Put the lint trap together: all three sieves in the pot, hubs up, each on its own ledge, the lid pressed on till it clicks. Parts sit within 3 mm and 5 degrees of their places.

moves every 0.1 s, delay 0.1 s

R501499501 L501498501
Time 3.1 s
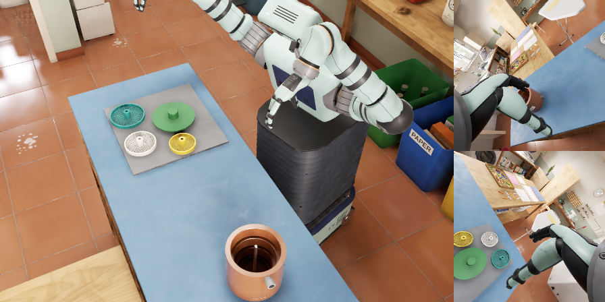C547 R444676566500600500426500432081t513490603i518589604m503590605e468691626 L532700470500600500574500568080t513510603i518411604m503410605e604704473

B501498494
L501499501 B504494480
B508488463
R496500504 B510483450
B511481444
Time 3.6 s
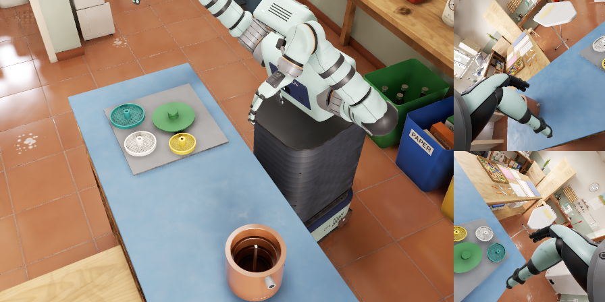C547 R439676578500600500421500439081t513490603i518589604m503590605e467691634 L518700475500600500579500561080t513510603i518411604m503410605e593704472

B512482444
B510485452
B507489467
B503495485
hold
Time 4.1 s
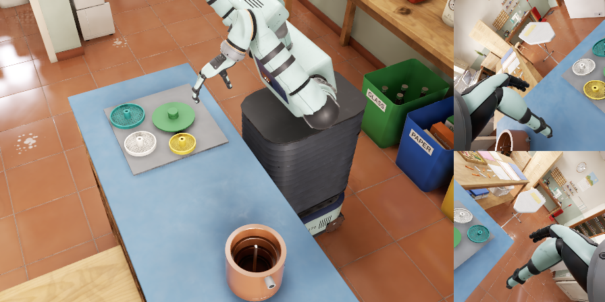C547 R426677607501600499412500452081t513490603i518589604m503590605e465691659 L488700492501600500588500548080t513510603i518411604m503410605e560703476

hold
hold
hold
hold
hold
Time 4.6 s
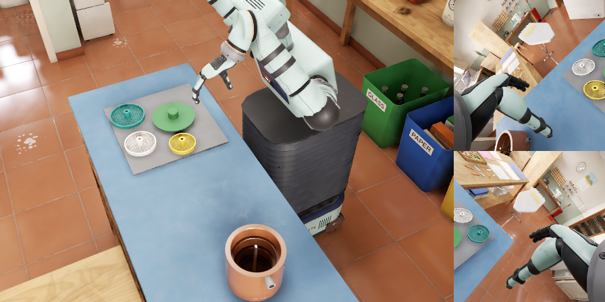C547 R427676607500600500412500453081t513490603i518589604m503590605e465691659 L488700492500600500588500547080t513510603i518411604m503410605e559704476

hold
hold
hold
L498504504499502500500t500498501i500502501m500502500
L494510508497505499500t500493501i500507501m500508500
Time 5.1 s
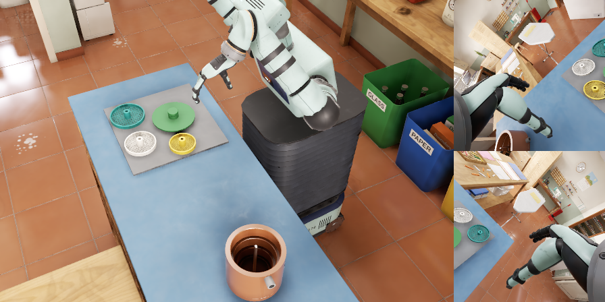C547 R427676607500600500412500453081t513490603i518589604m503590605e465691659 L488700492500600500588500547080t513510603i518411604m503410605e559704476

L490519513495508498500t500489501i500511501m500512500
L485528518494511498500t500487500i500512500m500512500
L482533520494513498500t500488500i500511500m500512500
L481535522493515497500t500488500i500511500m500512500
L481536523492515497500t500487500i500512500m500512500
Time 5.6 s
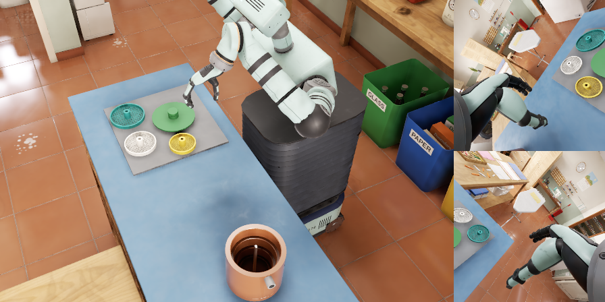C547 R427676607500600500412500453081t513490603i518589604m503590605e465691659 L480715500503599489596500528055t513495604i518427605m504427605e553709474

L481537523492515498500t500494500i500506500m500505500
L481537523493515498500t500496500i500505500m500505500
L481537523493515497500t500501500i500501500m500501500e471524501
L481537523492515497500t500490499i500508499m500504499
L482536522492515498500t500499500i500502500m500502500
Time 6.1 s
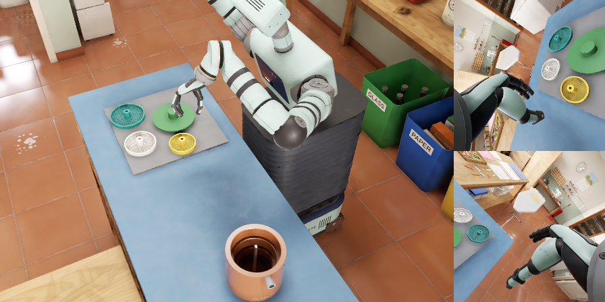C547 R427676607500600500412500453081t513490603i518589604m503590605e465691659 L468736512503596472600497500037t513486605i518436605m504436605e540719474

L485532519493515498500t500493499i500506499m500503499
L489528514494513498500t500502500i500498500m500500501
L492532510496508499500
L495536508
L498528505
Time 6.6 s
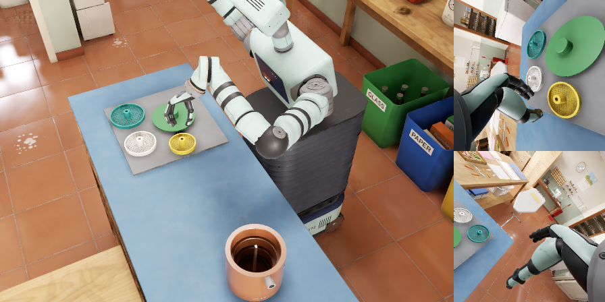C547 R427676607500600500412500453081t513490603i518589604m503590605e465690660 L461754520500592461597492479031t513482604i518440605m504438606e529731476

L500516501
L501507500
L501502500m500500499
hold
hold
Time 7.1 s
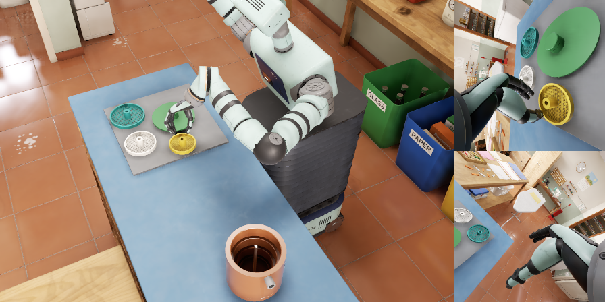C547 R427676607500600500412500453081t513490603i518589604m503590605e465690660 L460763521499592461597492479033t513483604i518438605m504438605e528736476

hold
hold
L502498500
L503497501
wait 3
L501501499
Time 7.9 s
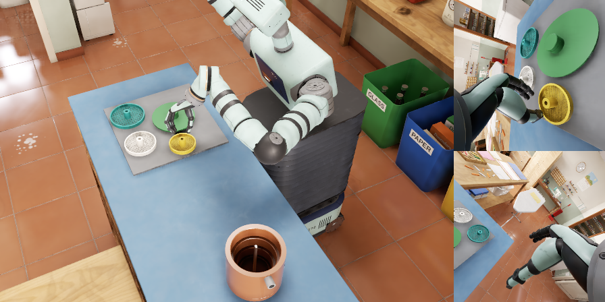C547 R427676607500600500412500453081t513490603i518589604m503590605e465690660 L460763521499592461597492479033t513483604i518438605m504438605e528736476

L501503499
hold
L501500500e497506501
hold
hold
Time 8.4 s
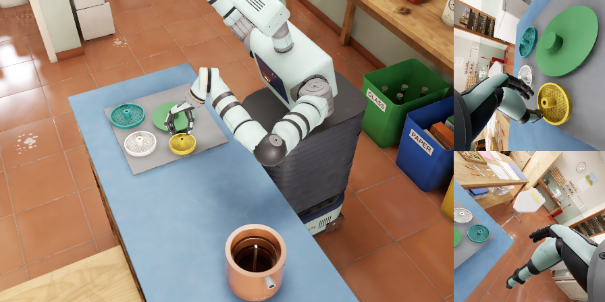C547 R427676607500600500412500453081t513490603i518589604m503590605e465691660 L460764521499592462597492479033t513483604i518438605m504438605e528738476

hold
hold
L501502500
L501507500
L502513500
L502517501t500498500i500502500m500502500
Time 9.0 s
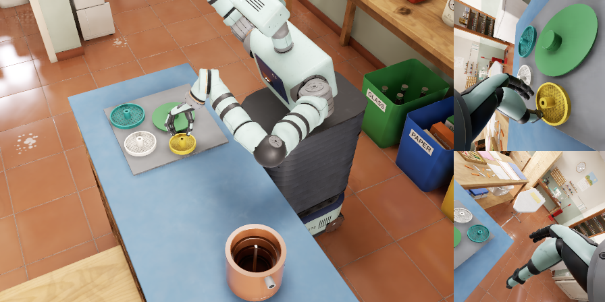C547 R427676607500600500412500453081t513490603i518589604m503590605e465691659 L460766520499592461597492479033t513483604i518438605m504438605e528739475

L502514501t500495500i500504500m500504500
L502509500
L502504500t500496500i500504500m500504500
Lt500496500i500504500m500504500
Li500504500m500504500
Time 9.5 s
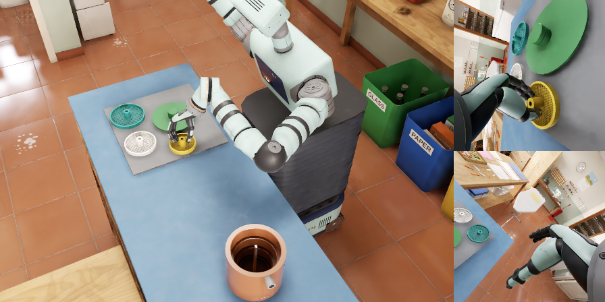C547 R427676607500600500412500453081t513490603i518589604m503590605e465691659 L461773521499592461597492479024t513479604i518442605m504442605e528743475

Lt500497500i500504500m500504500
Lt500497500i500504500m500504500
Lt500501500i500499500m500504500
Li500499500m500504500
Lt500496499i500503499m500500499
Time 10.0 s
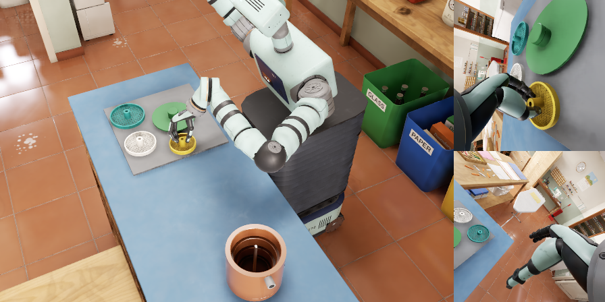C547 R427676607500600500412500453081t513490603i518589604m503590605e465691659 L461773521499592461597492479018t513477605i518446605m504447605e528743475

L501497500t500490498i500506499m500500499
L501491500t500492498i500505499
L502483499
L505472493t501493498i499505498m500503499
L508464484500499500500t501492498i499506498m500504499
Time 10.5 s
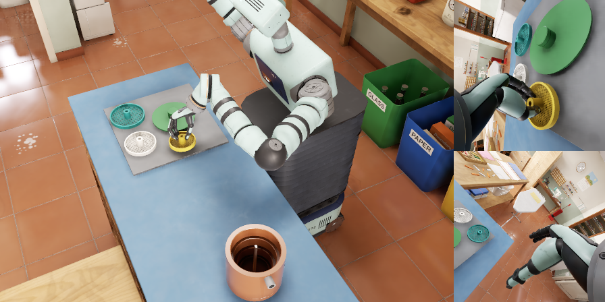C547 R427676607500600500412500453081t513490603i518589604m503590605e465691659 L461768520499592461597492479015t513475604i518447605m504446605e528741475

L513469474500494500500
L517478465500488501500t501491498i500506498
L519483458501487501500t501490497i500507498e529496487
L521484454501488501500t501489497e532497488
L521485454500488500500t501488497i500508498m500504499
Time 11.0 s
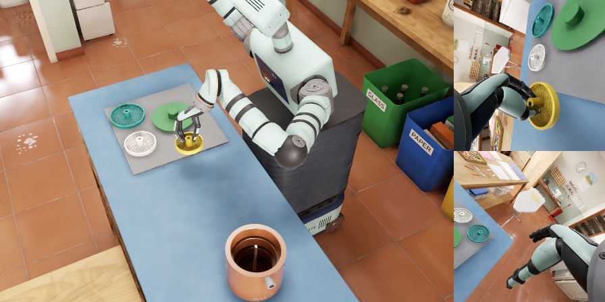C547 R427676607500600500412500453081t513490603i518589604m503590605e465691659 L469755502504593463600494495014t513475604i518448605m503447605e541733469

L522484454500488500500
L522484454500488500500i499509497m500505498
L521485454499489500500
L520484454499489501500
L521484454500488501500
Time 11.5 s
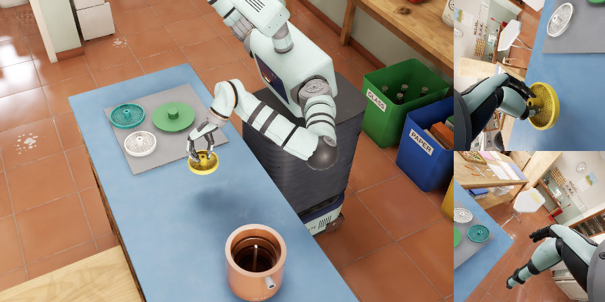C547 R427676607500600500412500453081t513490603i518589604m503590605e465691659 L481747475511593465598494517014t513474604i517448605m503447605e560729465

L521485454500488500500
L521484455500488500500
L521484455500488501500
L521484454499488501500
L521485454499488500500
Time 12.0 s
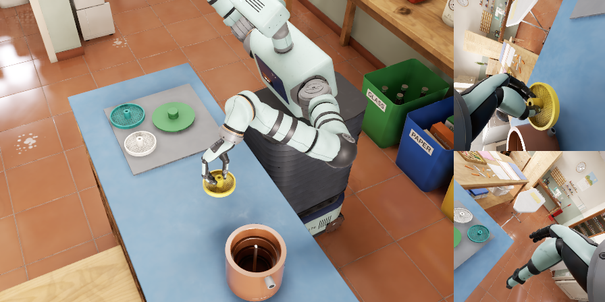C547 R427676607500600500412500453081t513490603i518589604m503590605e465691659 L491740452517594469593495537014t513475604i517448605m503448605e573727465

L521487454500487500500
L521490454500488501500
L521492454499489501500
L522495453499489500500
L522496453499489500500
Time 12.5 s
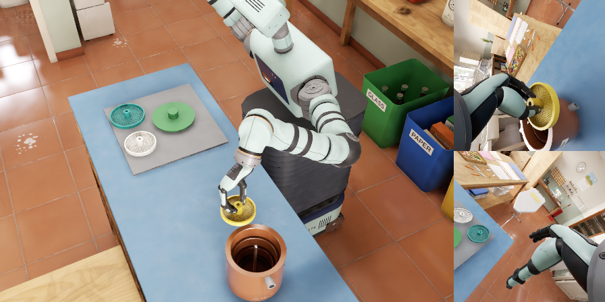C547 R427676607500600500412500453081t513490603i518589604m503590605e465691659 L505734423523594476581496559014t513475604i517448605m503448605e575727465

L519497457499489500500
L516499464499489500500
L510504478498493500500
L504508491498498500500
L502505497
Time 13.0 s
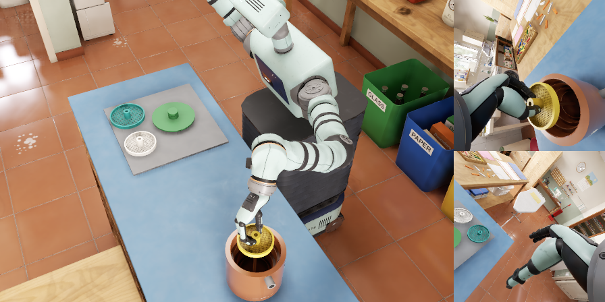C547 R427676607500600500412500453081t513490603i518589604m503590605e465691659 L513735403526594480570496572014t513475604i517448605m503448605e571728465

L501501500t500487496
hold
hold
hold
hold
hold
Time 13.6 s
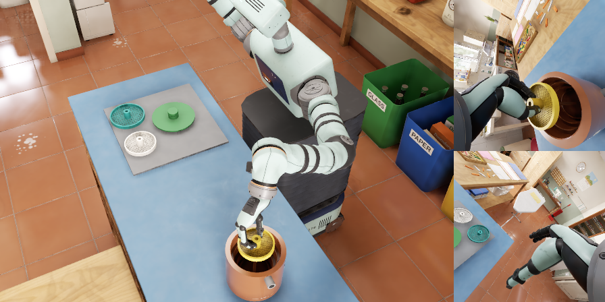C547 R427676607500600500412500453081t513490603i518589604m503590605e465691659 L513737403526594479570496572014t512474604i517448605m503447605e572729465

L500498503
hold
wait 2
L501499502
L501501503501500501500
L502502503
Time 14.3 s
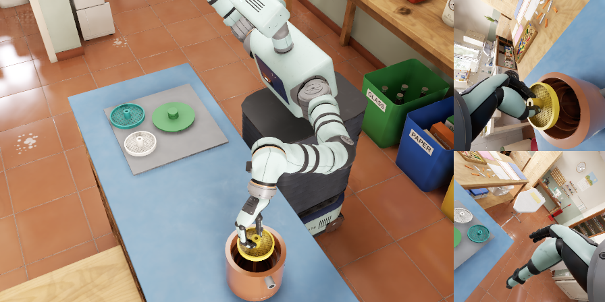C547 R427676607500600500412500453081t513490603i518589604m503590605e465691659 L513737403526594479570496571014t512474604i517448605m503447605e572729465

L502502503501500500500
L501504503
L501508502
L501514501
L501520501
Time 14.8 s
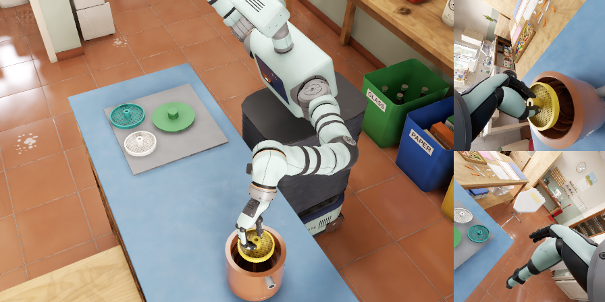C547 R427676607500600500412500453081t513490603i518589604m503590605e465691659 L514741404526595481570495571014t512474604i517448605m503447605e574729465

L501527501
L501531502
L500531502
L500528501
L501524501
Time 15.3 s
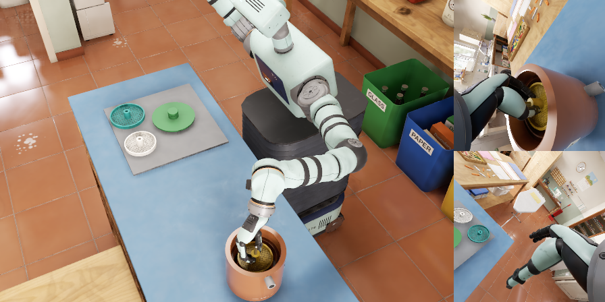C547 R427676607500600500412500453081t513490603i518589604m503590605e465691659 L514757404526595481570495571014t512474604i517448605m503447605e580732465

L501520502
L501514502
L501508501t501491497i500506498m501504498
L500503501t500497499i500502499m500501499
Lt500501500i500499500m500499500
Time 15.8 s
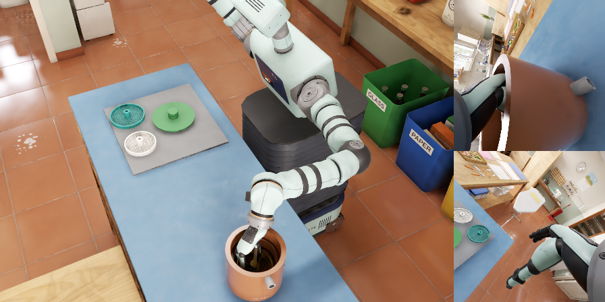C547 R427676607500600500412500453081t513490603i518589604m503590605e465691659 L514767404526595481570495571014t512475604i517448605m503447605e583734465

Lt500501500i500498500m500498500
Lt500501500i500498500m500498500
Lt500502500i500498500m500497500
Lt500505500i500495500m500495500
Lt501504500
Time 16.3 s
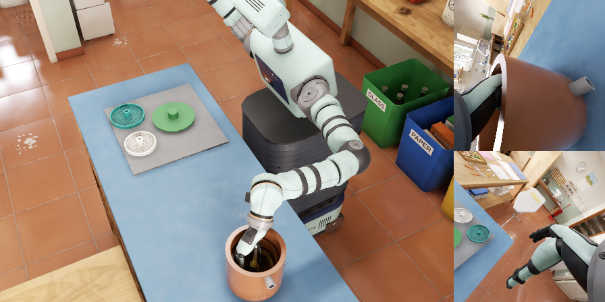C547 R427676607500600500412500453081t513490603i518589604m503590605e465691659 L513768404526595481570495571019t512477604i517446605m503445605e583734465

Li500496500
hold
hold
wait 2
L501492502
L501484502
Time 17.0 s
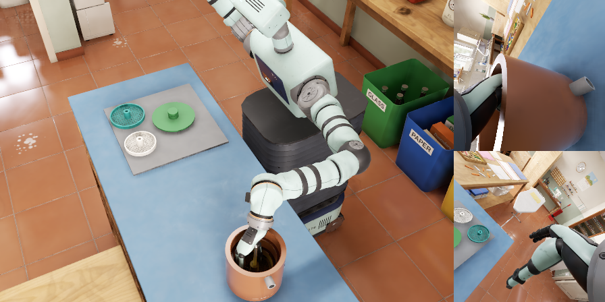C547 R427676607500600500412500453081t513490603i518589604m503590605e465691659 L513768404526595481570495571027t513481604i517441605m503441605e583734465

L501477501
L501472501
L501465501
L500459502
L500456502
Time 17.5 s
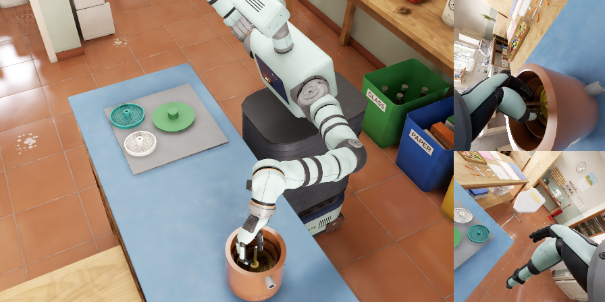C547 R427676607500600500412500453081t513490603i518589604m503590605e465691659 L514753404526595481570495571027t513481604i517441605m503441605e580732465

L499457503t500503500i500497500m500497500e479490501
L493462512500502500500
L486470522501504501500
L479483531502506501500
L474495539502508501500
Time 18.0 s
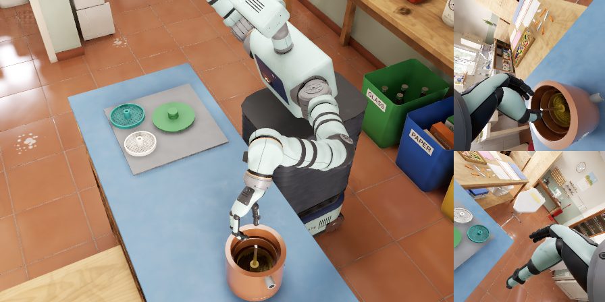C547 R427676607500600500412500453081t513490603i518589604m503590605e465691659 L509734410524595481573495568033t513483604i518438605m503438605e571728465

L472501542503507502500
L471503542503507502500
L470504542503509502500
L470505541504509502500
L471506541504509502500
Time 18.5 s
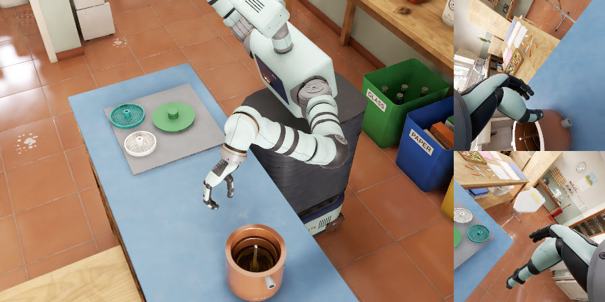C547 R427676607500600500412500453081t513490603i518589604m503590605e465691659 L494735430519597482582495557033t513483604i518438605m503438605e567728465

L471507541504509502500
L471507541504508502500
L471507541504508502500
L471507541503509502500
L471507541503509502500
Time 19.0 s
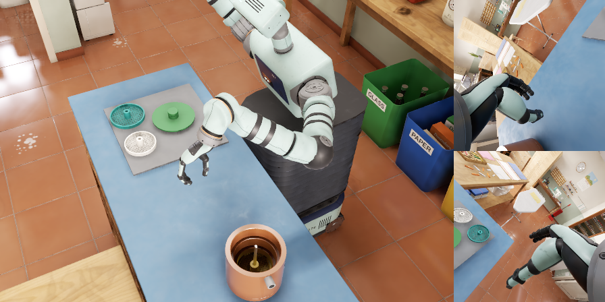C547 R427676607500600500412500453081t513490603i518589604m503590605e465691659 L475740455513598486591494541033t513483604i518438605m503438605e558729466

L472506541504508502500
L472506540504508502500
L472507540503508502500
L471507540503508502500
L471507540503508502500
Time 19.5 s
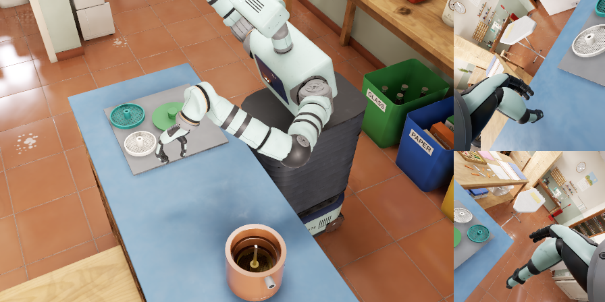C547 R427676607500600500412500453081t513490603i518589604m503590605e465691659 L458744478508599490596495526033t513483604i518438605m503438605e543731469

L472506540503508502500
L472506540503508502500
L472507540503508503500
L472507540503508503500
L472507540503508502500
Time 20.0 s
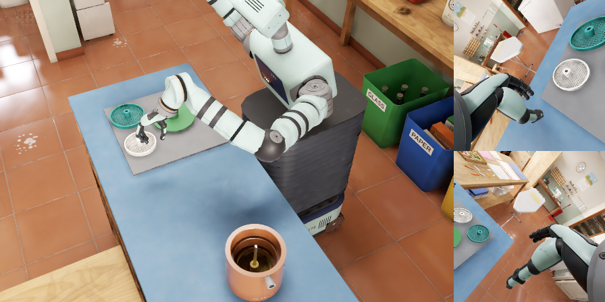C547 R427676607500600500412500453081t513490603i518589604m503590605e465691659 L441749500504600495599497510033t513483604i518438605m503438605e527734477

L472507539503509502500
L474508537503509503500
L480516529503506503500
L487523519502503502500
L494521509
